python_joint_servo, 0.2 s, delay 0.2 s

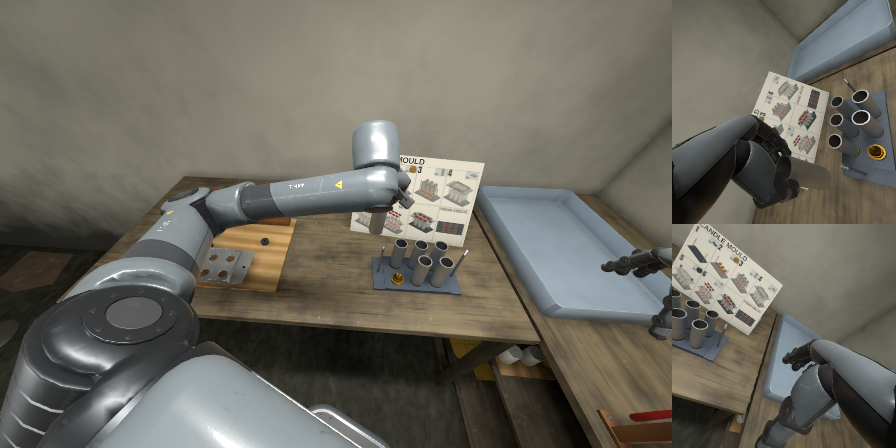R joints 2 89 6 130 73 -66 36, 515 -329 297, 0 -1 -100, 99 15 -1, 96, tips 17 -13 122, 29 106 123, 6 107 125, -18 107 121. L joints 50 56 -43 127 42 -91 41, 560 130 292, 11 26 -96, -93 36 -1, 31, tips 17 -22 123, 26 -69 125, 6 -69 125, -14 -42 56. Torso joints 629. Base. Head 27 45. Camera 123 37 647, 63 32 -70, 46 -89 0
right.servo_j([0.030, 1.562, 0.098, 2.270, 1.280, -1.143, 0.621])
right.gripper.move(0.096)
right.move_thumb(0.017, -0.013, 0.122)
right.move_index(0.029, 0.106, 0.123)
right.move_middle(0.006, 0.107, 0.125)
right.move_ring(-0.018, 0.107, 0.121)
left.servo_j([0.877, 0.970, -0.750, 2.217, 0.737, -1.592, 0.717])
left.gripper.move(0.031)
left.move_thumb(0.017, -0.022, 0.123)
left.move_index(0.026, -0.069, 0.125)
left.move_middle(0.006, -0.069, 0.125)
left.move_ring(-0.014, -0.042, 0.056)
torso.move(0.629)
base.move(0.000, 0.000, 0.000)
head.move(0.473, 0.779)

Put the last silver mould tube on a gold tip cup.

right.servo_j([0.031, 1.562, 0.101, 2.270, 1.283, -1.145, 0.621])
right.move_index(0.029, 0.106, 0.124)
left.servo_j([0.944, 0.769, -0.976, 2.125, 0.561, -1.628, 0.898])
left.gripper.move(0.016)
left.move_thumb(0.018, -0.040, 0.119)
left.move_index(0.025, -0.060, 0.123)
left.move_middle(0.006, -0.060, 0.121)
left.move_ring(-0.013, -0.042, 0.056)
torso.move(0.628)
